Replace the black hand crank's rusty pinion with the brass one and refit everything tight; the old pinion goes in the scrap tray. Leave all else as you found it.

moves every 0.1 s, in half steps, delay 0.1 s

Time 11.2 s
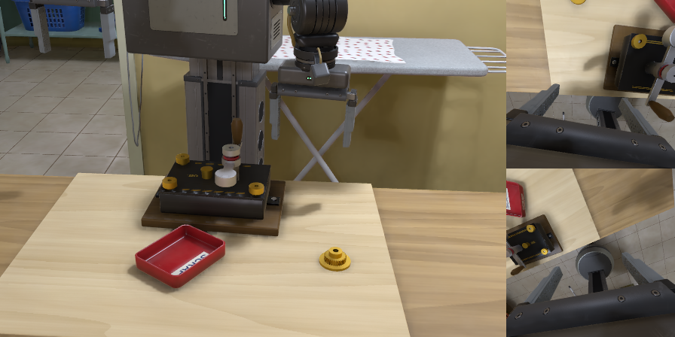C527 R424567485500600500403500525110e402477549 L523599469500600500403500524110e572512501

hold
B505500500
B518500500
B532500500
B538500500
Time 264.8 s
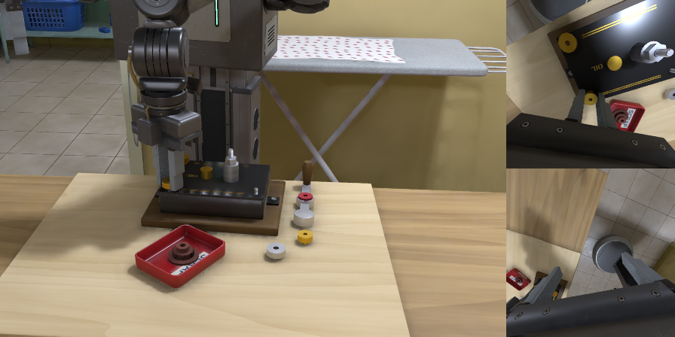C527 R394567497500600499451501587110e357479549 L465611451500600500577500436021e516514476

hold
hold
hold
L498500500500522500500
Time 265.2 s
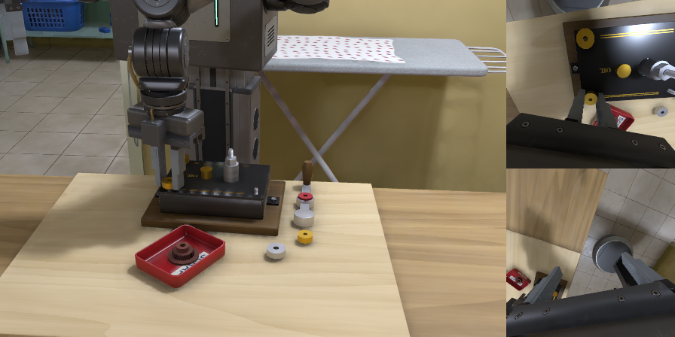C527 R394567497500600499452501587110e357480549 L465611451500600500591500459021e516514476

L498500500500542500500e503508497
L498500500500534500500
hold
hold
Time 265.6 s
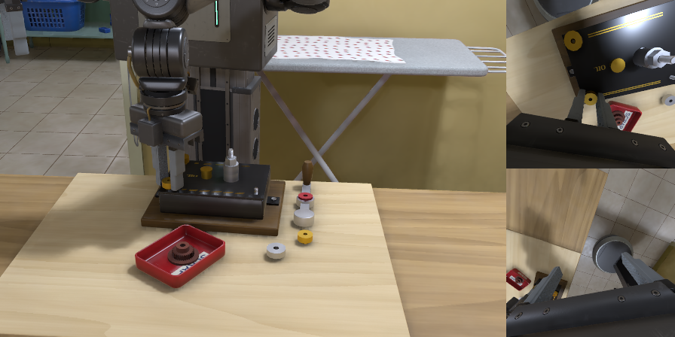C527 R394567497500600499452501587110e357480549 L465611451500600500582500443021e516515476

L498500500500504500512
hold
L500500500
hold
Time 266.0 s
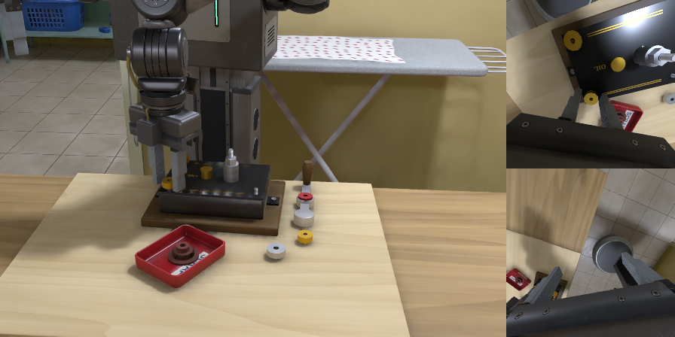C527 R394567497500600499452501587110e357480549 L465611451500600500581500442033e516515476

L502498500
L500486500
L500472500
L500452500
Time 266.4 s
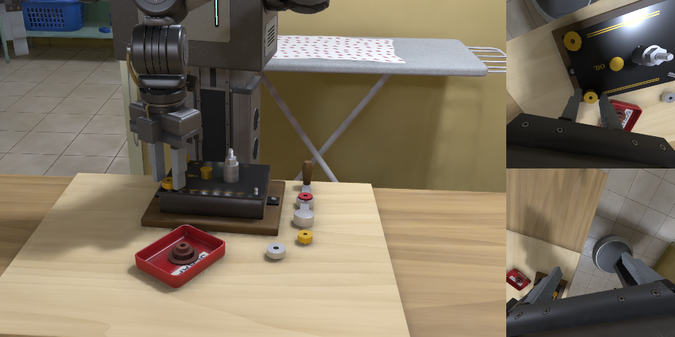C527 R394567497500600499452501587110e357480549 L465609451500600500581500441033e516514476

L504440499500498500500
L522450493500492500500
L544474486500482500500
L569494479500454500500
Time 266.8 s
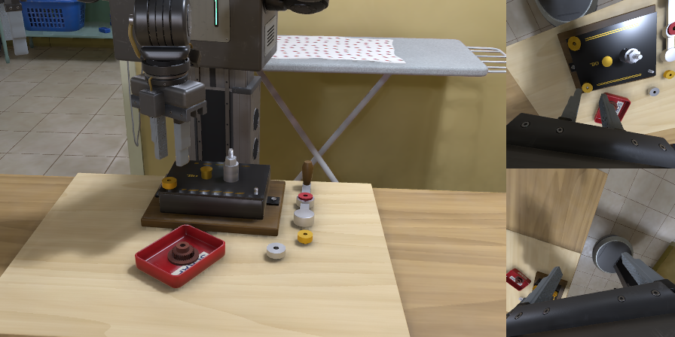C527 R394567497501600499452501587110e357480549 L468599450500600500583500445033e519507479

L587506471500426500500
L591512470500406500500
L591516470500392500500e573524494
L591518472500386500500
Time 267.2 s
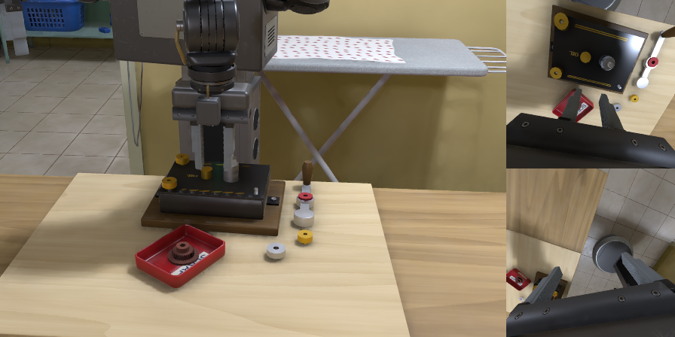C527 R394567497500600499451501587110e357480549 L486600444500600500600500500033e533510477

L589520471500386498500
L587524471500388498500
L587528471500390500500
L584532474500408500500e553534502
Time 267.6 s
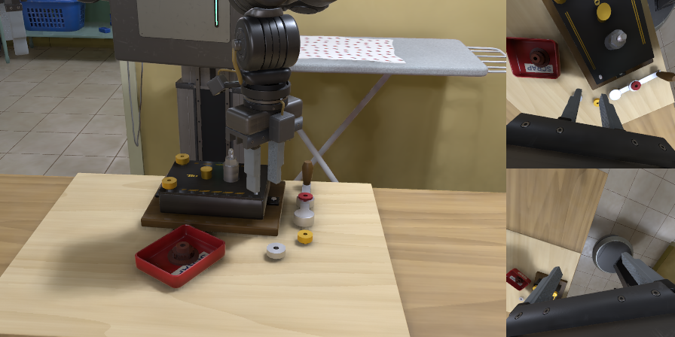C527 R394567497501600499452501587110e357480549 L506605437500600500566500575033e548517477

L575536476500430500500e542528504
L549542485498458500500
L522548493499484498500
L505544497500496498500
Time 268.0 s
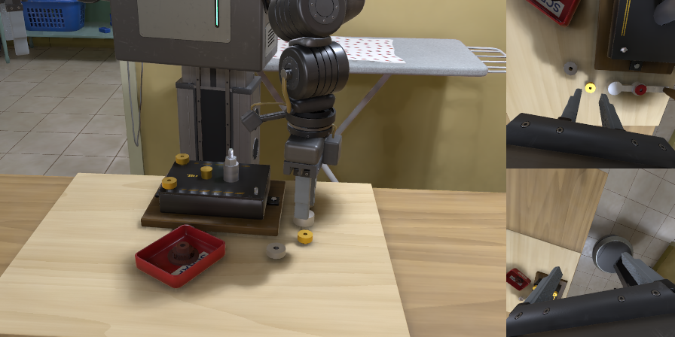C527 R394567497500600499452501587110e357480549 L519614433500600500527500596033e558524477

L500532500
L500518502
L500506502
hold
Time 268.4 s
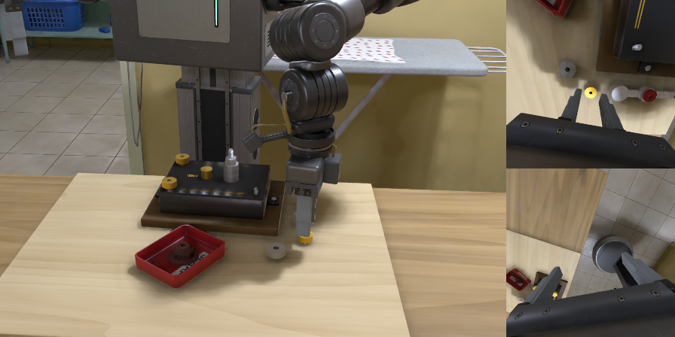C527 R394567497500600499452501587110e357480549 L519620433500600500526500596033e558529476

hold
L498510500500506500500
L500522500500512500500
L502526500500512500500
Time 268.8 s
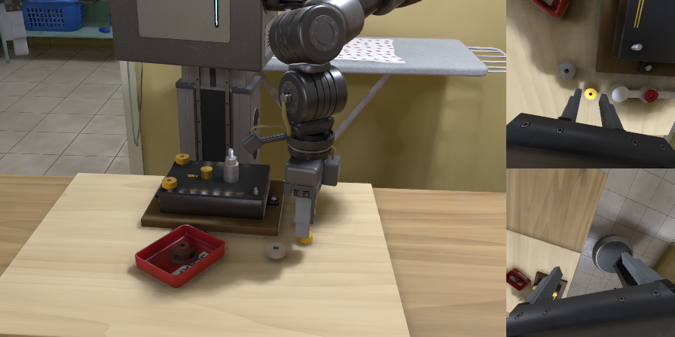C527 R394567497500600499452501587110e357480549 L519621433500600500529500596033e557529476

L500524500500512500500
L500514500
hold
hold
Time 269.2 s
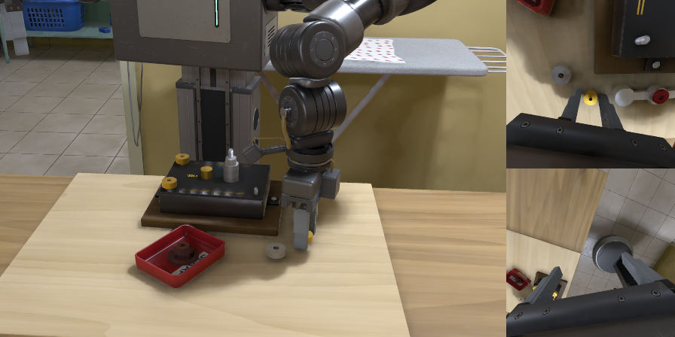C527 R394567497500600499452501587110e357480549 L519625433500600500536500593033e557532475

L500500500500500500467
hold
hold
hold
hold
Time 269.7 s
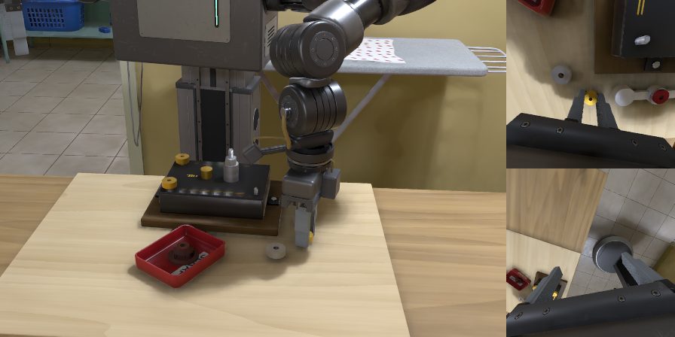C527 R394567497500600499452501587110e357480549 L519625433500600500536500593021e557532475

hold
L500488500
L498476500
L496460501500498500500
L493450504500494500500
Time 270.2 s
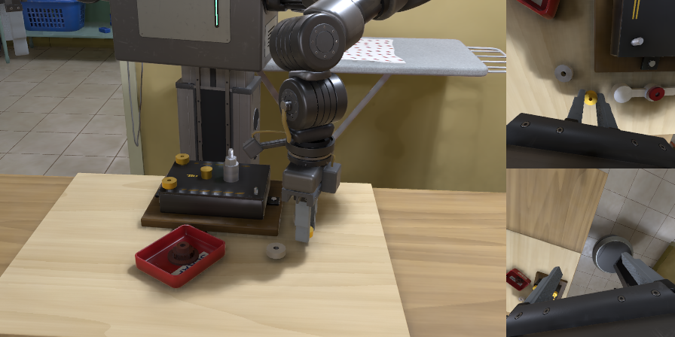C527 R394567497500600499452501587110e357480549 L519622433500600500535500594021e557531475

L490448508500476500500
L485454511500454500500e499476506
L480458514500430500500e494470507
L475462519500410500500e490470506
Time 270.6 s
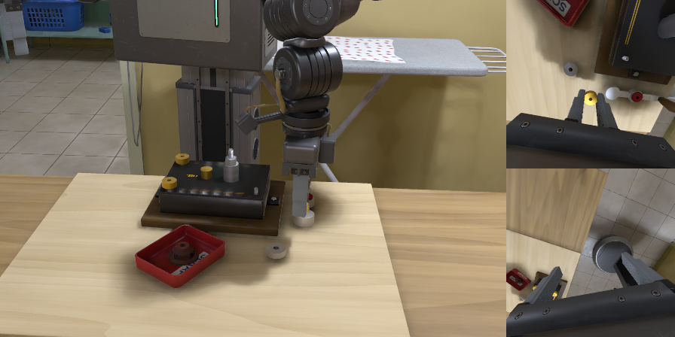C527 R394567497500600499452501587110e357480549 L517612435500600500512500599021e557525477

L468466523500400500500e486470505
L464472524500398500500e485478503
L463482526502398500500e481478502
L461490528502398500500e482486500
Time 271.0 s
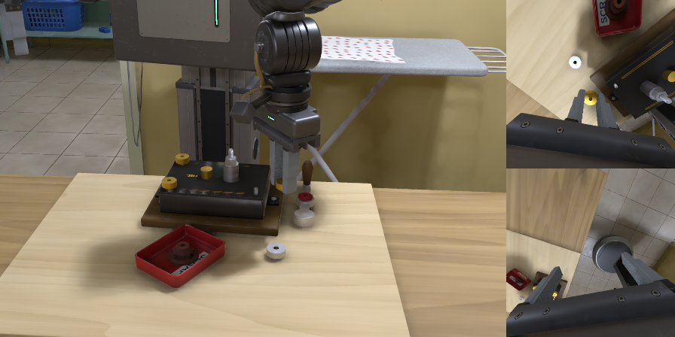C527 R394567497500600499452501587110e357480549 L510605440500600500441501581021e555519478

L461500528500404500500e485502494
L463508526500414500500e485504494
L473514518500436500500e484500496
L485518511500460500500e490500498
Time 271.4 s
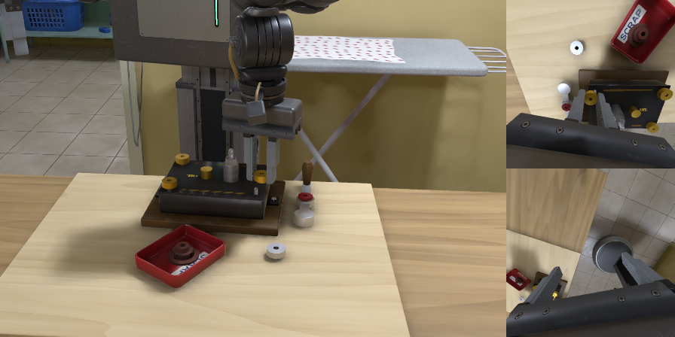C527 R394567497500600499452501587110e357480549 L501605445500600500404500528021e551518477

L493512504500482502500e499504498
L498504501500494502500
hold
hold
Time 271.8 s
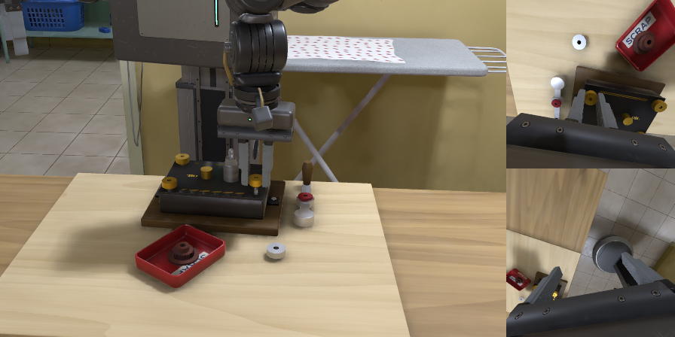C527 R394567497500600499452501587110e357480549 L500608446500600500401500515021e550518477

hold
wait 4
L500502500
L500504500
L500508500
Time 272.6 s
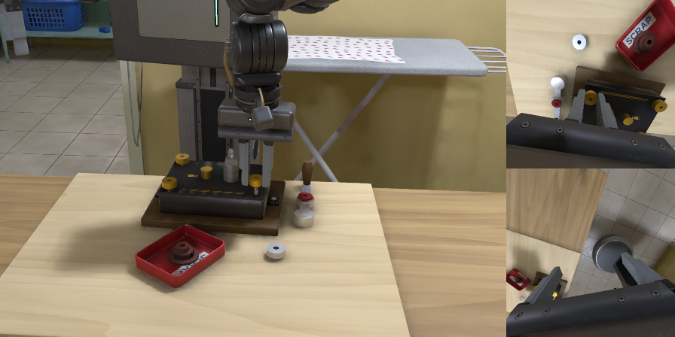C527 R394567497500600499452501587110e357480549 L500608446500600500401500515021e550519477

L500510500
L500510500
L500508500
L500508502
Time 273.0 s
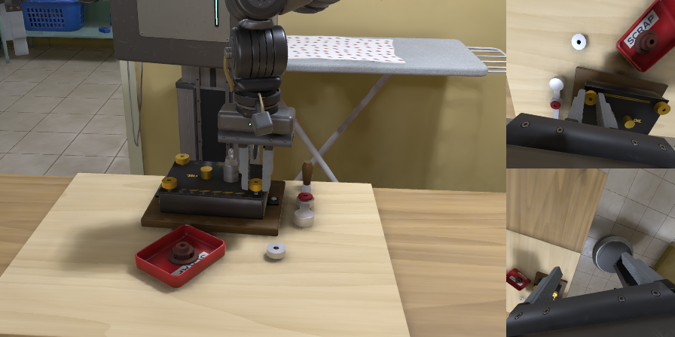C527 R394567497500600499452501587110e357480549 L500609446500600500401500515021e550520476

L500506500
hold
hold
hold
L500502500500548500500
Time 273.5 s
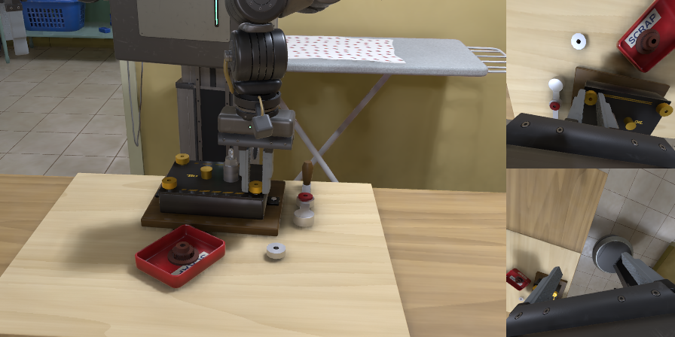C527 R394567497500600499452501587110e357480549 L500611446500600500401500515021e550521476

L500500500500598500500
L498500500500618500500e490478506
L498500500500620500500
L500500500500618500500e496494501
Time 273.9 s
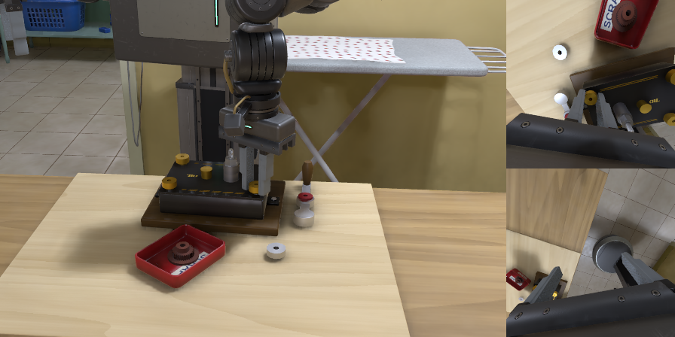C527 R394567497500600499452501587110e357480549 L500611446500600500418500558021e549518477

L500500500500618500500
L500500500500620500500
L500500500500620500500e500502500
L500500500500618500500
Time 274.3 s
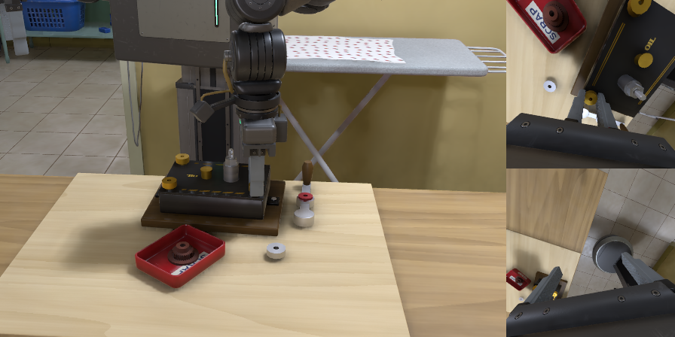C527 R394567497500600499452501587110e357480549 L500611446500600500504500600021e548516477

L498500500500618500500e502506499
L498500500500620500500
L498500500500620502500
L500500500500618500500e502502499
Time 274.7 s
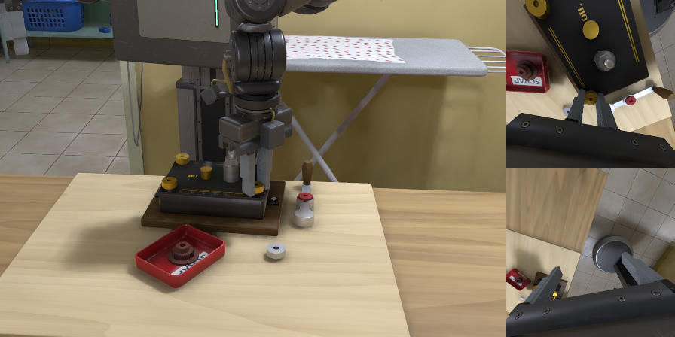C527 R394567497500600499452501587110e357480549 L500611446500600500580500560021e548517477

L500500500500620500500
L500500500500618500500e502502500
L500500500500618500500
L498500500502618500500e502502500
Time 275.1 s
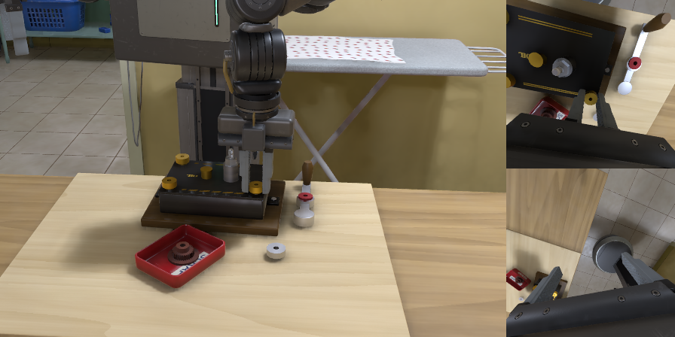C527 R394567497500600499452501587110e357480549 L500611446500600500597500476021e548517477

L498500500500618500500e502504499
L500500500500620500500
L500500500500620500500e502502499
L500500500500620500500
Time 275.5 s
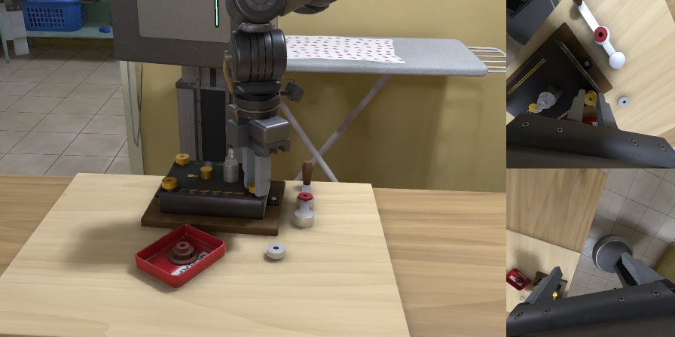C527 R394567497500600499452501587110e357480549 L500611446500600500544500410021e548517477

L500500500502618500500e500502500
L500500500500618500500
L500500500500620500500
L500500500502618500500
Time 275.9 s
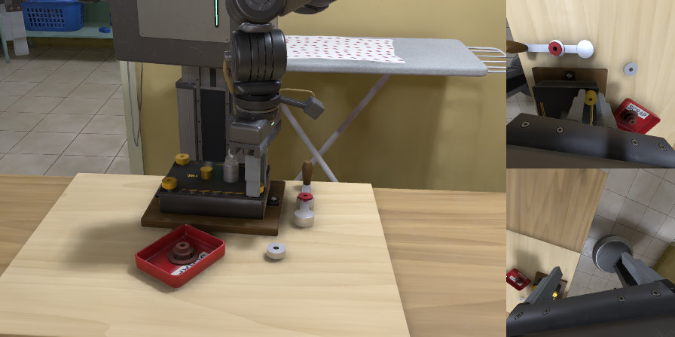C527 R394567497500600499452501587110e357480549 L500611446500600500458500409021e548517477

L500500500500612500510
L500500500500570500509
L500500500500526500500
hold
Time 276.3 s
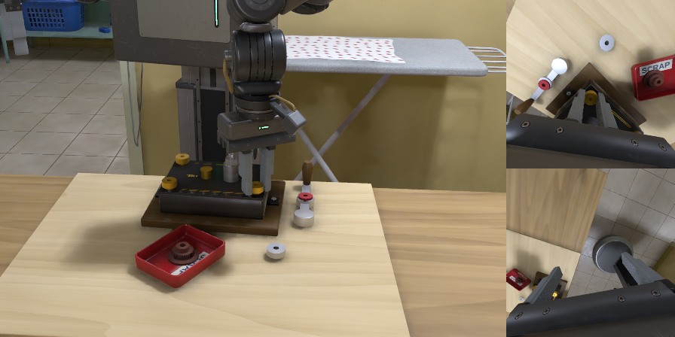C527 R394567497500600499452501587110e357480549 L500611446500600500408500461021e546514478

L500500500500492500500
L500498500500452500500
L500498500500410500500
L500500502500390500500
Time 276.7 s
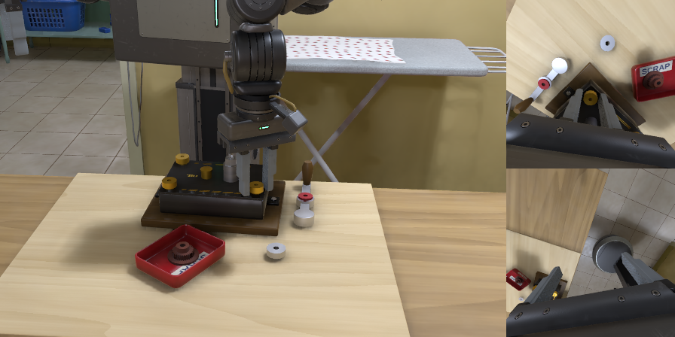C527 R394567497500600499452501587110e357480549 L500611446500600500414500450030e547514478

L500500502500386500500
L500500500500386500500
L500500500500386500500
L500500500500386500500
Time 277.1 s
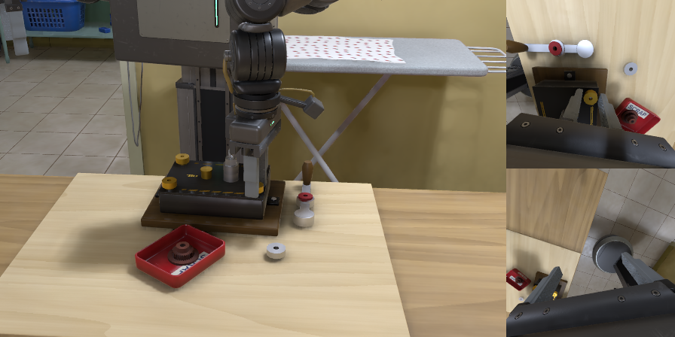C527 R394567497500600499452501587110e357480549 L500611446500600500479500402030e549519476

L500500500500386500500
L500500500500384500500e502504499
L500500500500386500500e498492501
L498498500500386500500
